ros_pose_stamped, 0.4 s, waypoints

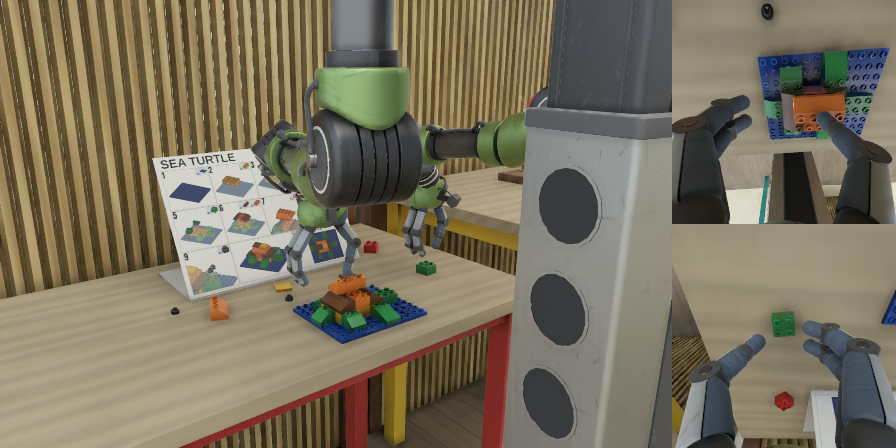R 530 -162 64, 0 0 -100, -31 95 0, 41, tips 0 -30 145, 12 29 147, -12 29 147. L 412 128 89, 0 -1 -100, 4 -100 1, 73, tips 0 45 145, 12 -45 147, -12 -44 146. Base. Camera -451 475 438, 88 -38 -27, -40 -92 -1
right_pose: {position: {x: 0.5296, y: -0.1616, z: 0.0639}, orientation: {x: 0.155, y: -0.988, z: 0.002, w: 0.001}}
right_gripper: {position: 0.0412}
right_thumb: {thumb_x: 0.0000, thumb_y: -0.0295, thumb_z: 0.1452}
right_index: {index_x: 0.0115, index_y: 0.0285, index_z: 0.1469}
right_middle: {middle_x: -0.0115, middle_y: 0.0289, middle_z: 0.1465}
left_pose: {position: {x: 0.4120, y: 0.1280, z: 0.0892}, orientation: {x: 1.000, y: 0.022, z: 0.001, w: 0.005}}
left_gripper: {position: 0.0727}
left_thumb: {thumb_x: 0.0000, thumb_y: 0.0455, thumb_z: 0.1454}
left_index: {index_x: 0.0115, index_y: -0.0450, index_z: 0.1467}
left_middle: {middle_x: -0.0115, middle_y: -0.0437, middle_z: 0.1462}
base: {forward: 0.0000, left: 0.0000, turn_left: 0.000}

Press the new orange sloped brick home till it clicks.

right_pose: {position: {x: 0.5297, y: -0.1613, z: 0.0642}, orientation: {x: 0.151, y: -0.989, z: -0.001, w: 0.004}}
right_gripper: {position: 0.0417}
right_thumb: {thumb_x: 0.0000, thumb_y: -0.0291, thumb_z: 0.1453}
right_index: {index_x: 0.0115, index_y: 0.0288, index_z: 0.1469}
right_middle: {middle_x: -0.0115, middle_y: 0.0287, middle_z: 0.1465}
left_pose: {position: {x: 0.4085, y: 0.1308, z: 0.0689}, orientation: {x: 1.000, y: 0.022, z: -0.002, w: -0.020}}
left_gripper: {position: 0.0725}
left_index: {index_x: 0.0115, index_y: -0.0449, index_z: 0.1467}
left_middle: {middle_x: -0.0115, middle_y: -0.0441, middle_z: 0.1462}
base: {forward: -0.0001, left: -0.0002, turn_left: 0.000}
